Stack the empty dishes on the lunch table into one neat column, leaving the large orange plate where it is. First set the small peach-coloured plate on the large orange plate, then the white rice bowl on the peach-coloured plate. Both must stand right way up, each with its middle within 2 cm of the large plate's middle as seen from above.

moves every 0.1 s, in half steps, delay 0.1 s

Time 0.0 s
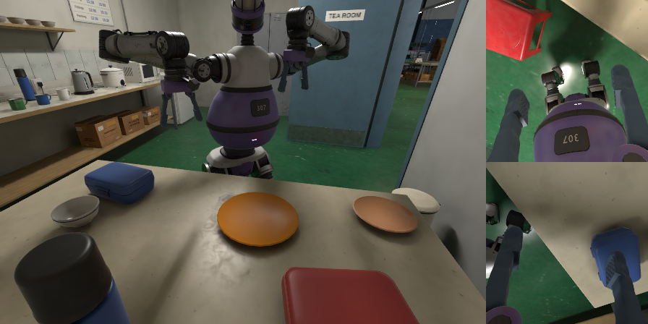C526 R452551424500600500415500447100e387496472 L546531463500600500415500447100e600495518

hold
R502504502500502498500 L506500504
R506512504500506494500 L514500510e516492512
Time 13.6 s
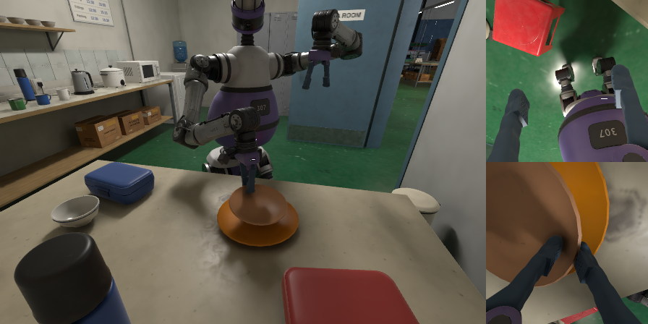C526 R504597399505599488461513591013e447571457 L571531478500600500415500447100e623494537

R500500500
R500502500
R500506500
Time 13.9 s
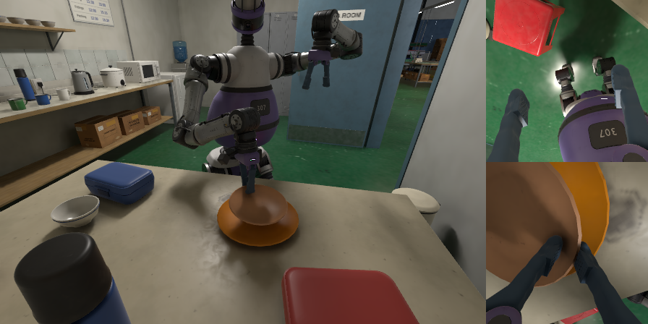C526 R504597398505599487461514591013e447571457 L571531478500600500415500447100e623494537

R500512500
R500516500
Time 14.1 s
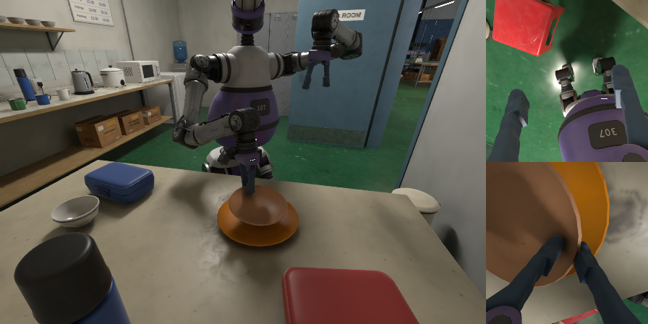C526 R504598398505599487461514591013e446571457 L571531478500600500415500447100e623494537

R498520498
R498522498
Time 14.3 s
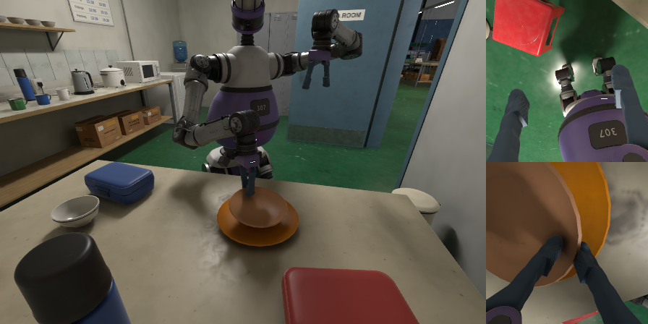C526 R504600398505599487461514591013e446572457 L571531478500600500415500447100e623494537

R500520500
R500518500
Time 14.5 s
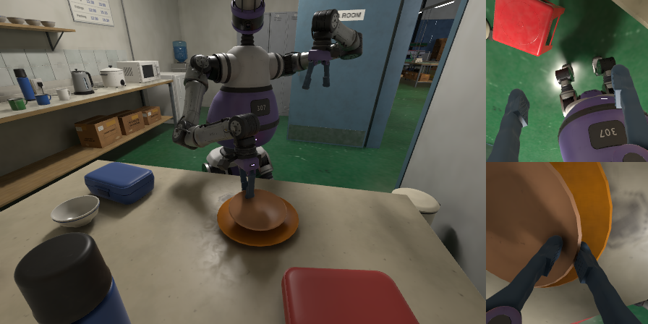C526 R504602398505599487461514591013e446573458 L571531478500600500415500447100e623494537

R498512498
R498508498500500500511
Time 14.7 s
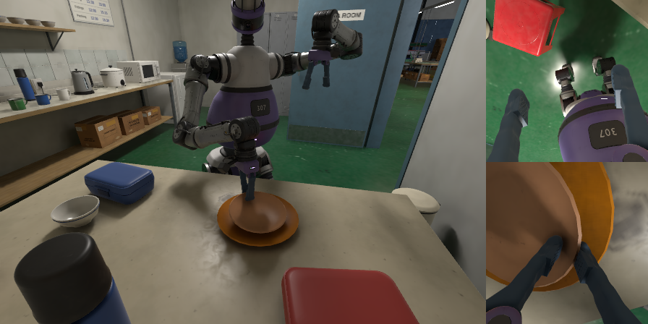C526 R504604398505599487461514591013e446573459 L571531478500600500415500447100e623494537

hold
hold
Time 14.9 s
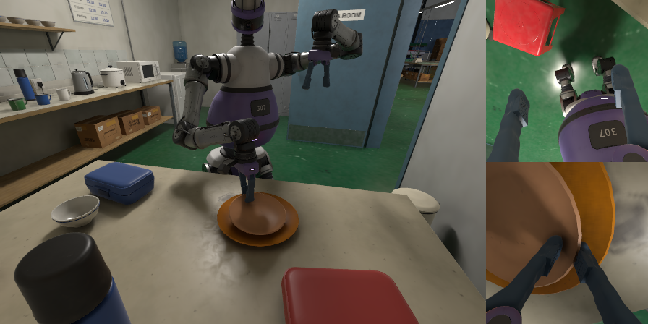C526 R503605398505599488461514591013e446573459 L571531478500600500415500447100e623494537

hold
hold
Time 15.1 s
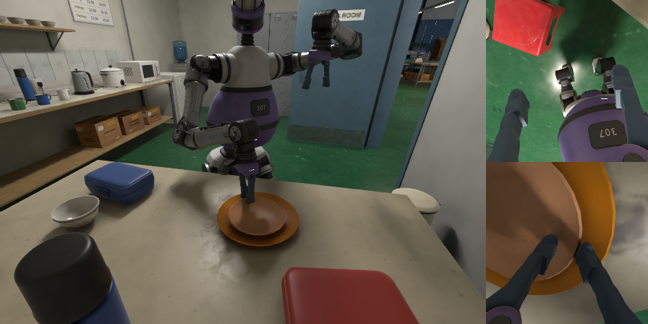C526 R503605398505599488461514591024e446573459 L571531478500600500415500447100e623494537

hold
R500494500
R500486502500500502506
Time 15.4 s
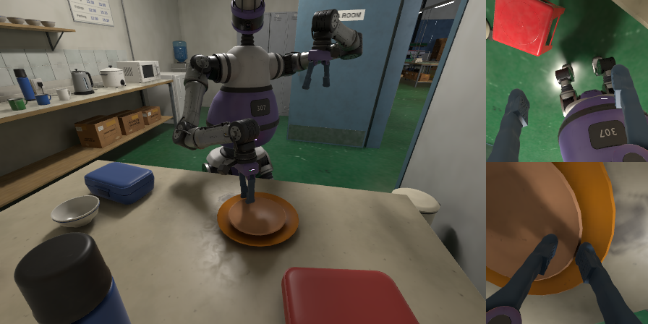C526 R503605398505599488461514591024e446574459 L571531478500600500415500447100e623494537

R500470502
R496454502500500500511
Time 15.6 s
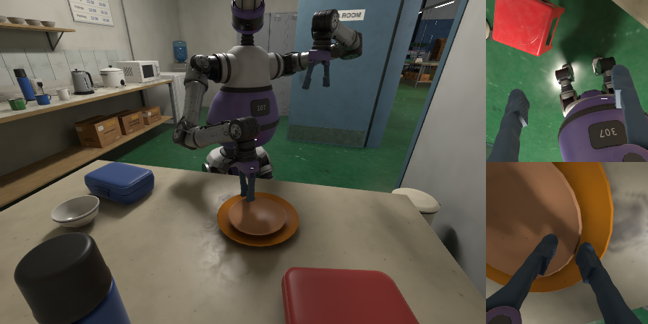C526 R503603398504599487461513591026e446573458 L571531478500600500415500447100e623494537

R474442499500504500500
R448442499500510500500e458476485
